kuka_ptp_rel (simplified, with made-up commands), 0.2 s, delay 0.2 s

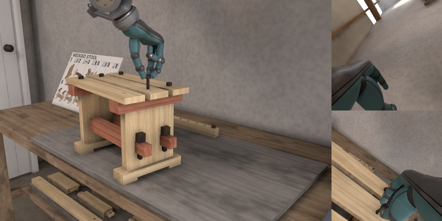R joints -54 23 -64 112 -69 -98 128, -65 -118 296, -4 -6 -100, 62 -79 3, 8, tips 15 34 124, 23 56 126, 6 58 125, -11 43 55. L joints 120 14 -95 110 -33 -27 84, 391 -264 987, 69 -72 0, 64 61 -47, 22, tips 16 -21 124, 15 -72 125, 7 -43 74, -10 -40 66. Torso joints 726. Base. Camera -875 -135 422, 96 -4 -27, -4 -100 0

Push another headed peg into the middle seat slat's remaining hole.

R: PTP_REL {A1 0.09, A2 -0.06, A3 0.09, A4 -0.20, A5 0.10, A6 0.13, A7 0.07}
R: GRIP(0.0)
R: SET_thumb({thumb_x -0.6, thumb_y 4.1, thumb_z -1.6})
R: SET_middle({middle_x 1.0, middle_y -1.1, middle_z -0.9})
